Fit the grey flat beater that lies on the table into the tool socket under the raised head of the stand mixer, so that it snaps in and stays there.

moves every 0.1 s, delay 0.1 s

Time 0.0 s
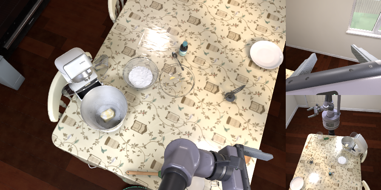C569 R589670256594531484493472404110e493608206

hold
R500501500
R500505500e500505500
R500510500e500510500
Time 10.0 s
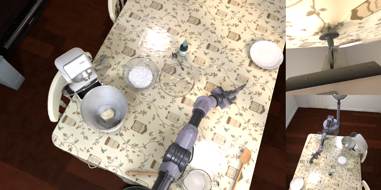C569 R631810375581540542454500589005e537759281

R500471500
R500478500
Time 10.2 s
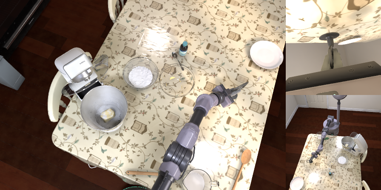C569 R631803375581540542454500589005e537753281

R500488500
hold
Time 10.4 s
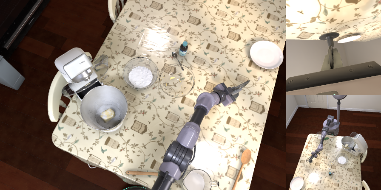C569 R631799375581541542454500589005e537749280

hold
R500500500
R499498500
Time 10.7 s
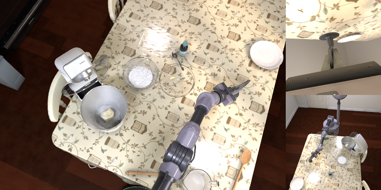C569 R631799375581541542454500589005e537748280

R493492498500501503500
R485484496501502507500
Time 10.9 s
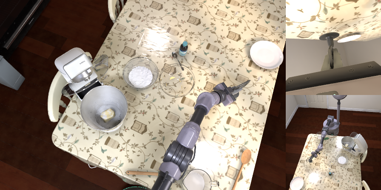C569 R631799375581541542454500589005e537748280

R476475494501503511500
R470469492501504514500
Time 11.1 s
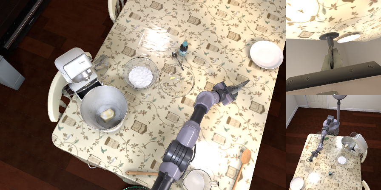C569 R628795374580544542455497589005e535742280

R465464490501506516500
R461462488501506518500
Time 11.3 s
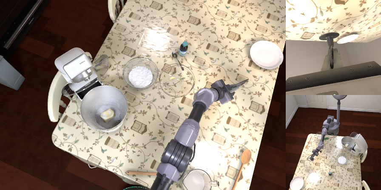C569 R621789373576551540458492590005e533731278

R458464488501506520500
R456465488501506521500
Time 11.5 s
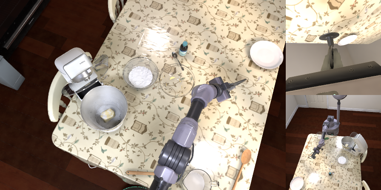C569 R613781370571560537464486592005e529721276

R454466488501506522500
R452467487502507522500
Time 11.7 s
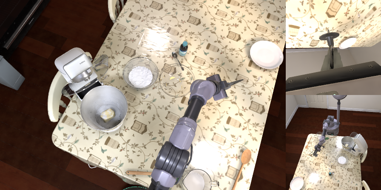C569 R604773367563570535471479593005e526713273

R451470487502507523500
R449472486502507524500
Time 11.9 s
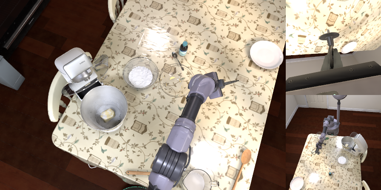C569 R593766365553578533479474594005e523707270

R447475486502507525500
R445477485502507526500
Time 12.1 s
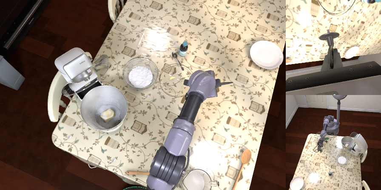C569 R583760362540586532489469595005e521703267

R444481485502507527500
R442484485502508527500
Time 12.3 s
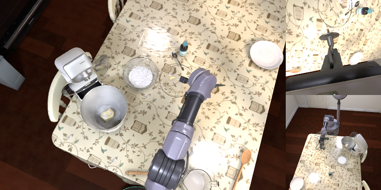C569 R571755358526591532500466594005e520699264

R441486485502508527500
R440489485502508528500
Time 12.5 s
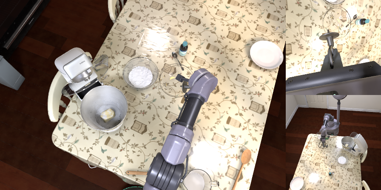C569 R558751355509594533513466593005e518695261

R439493486502508528500
R439495487502507528500
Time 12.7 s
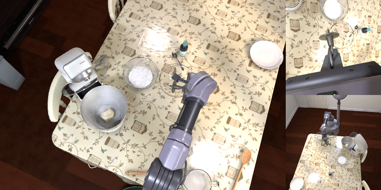C569 R545749352493593535525468591005e516690256

R439498488502507527500
R440501489502507527500
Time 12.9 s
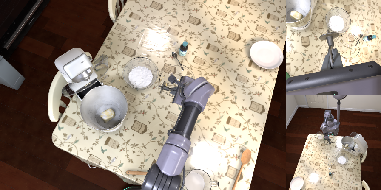C569 R532748349476590537537473589005e514686251

R440503491502507526500
R441505492502508525500
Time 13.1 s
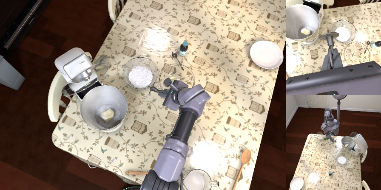C569 R519748347462583541546479586005e512683247

R441507492502508525500
R442508493503507525500
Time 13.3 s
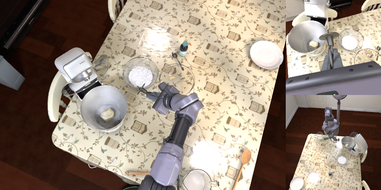C569 R506750345450574545555487583005e509681243

R444509495503506523500
R446510496502506522500
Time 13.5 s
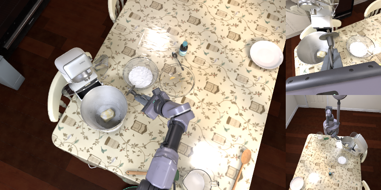C569 R493751344440563549561496579005e507679241

R451511497502506520500
R457511499502505518500
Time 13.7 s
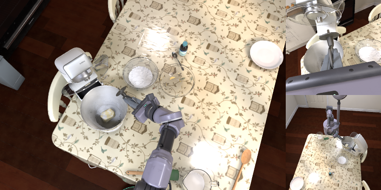C569 R481754343433552553564505576005e504679241

R466509499501504514500
R475506499501503510500
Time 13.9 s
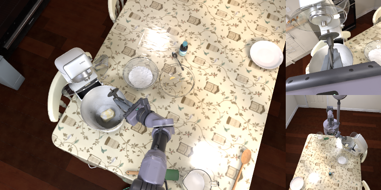C569 R471756342429542557566513574005e503679243

R486503499
R496502500500501502500
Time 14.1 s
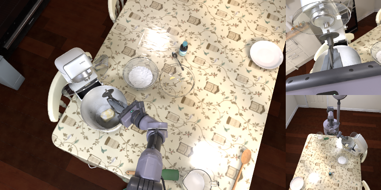C569 R465757342427536559567518572005e502680244

hold
hold
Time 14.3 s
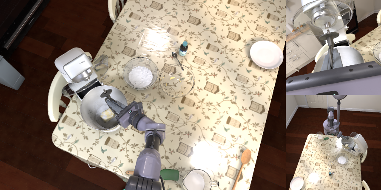C569 R464758342427535559567519572005e501680245

R492504505500499500500
R484510511
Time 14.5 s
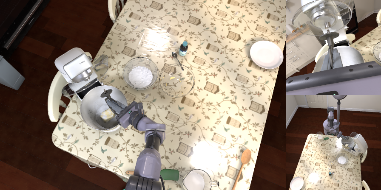C569 R464758342427534559567519572005e501680245

R476514518501499500500
R472515520501499500500
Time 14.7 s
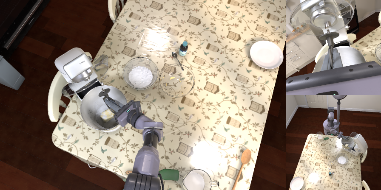C569 R462759344427535558566519572005e500682248

R472514520
R475511519500500500500
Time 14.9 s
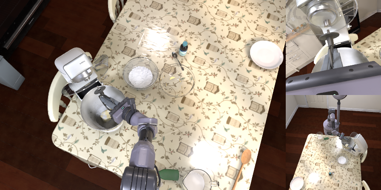C569 R454764349426534558565518573005e498685253

R481507514
R488504510500500500500
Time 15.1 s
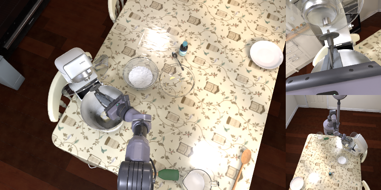C569 R449766353426535557565518574005e496687257

R494501505
hold
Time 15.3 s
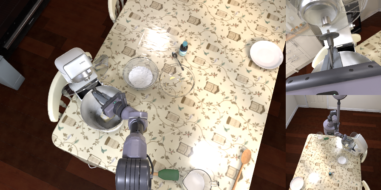C569 R446767356426535557565518574005e495689259

hold
hold
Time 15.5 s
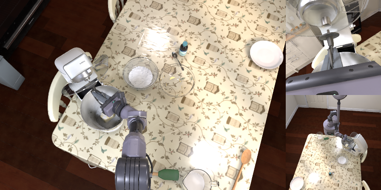C569 R445767356426535557565518574005e494689259

R499498501
R497496503
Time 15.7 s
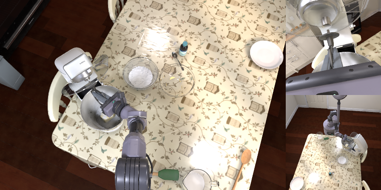C569 R445767356426535557565518574005e494689259

R496494504
R497494504
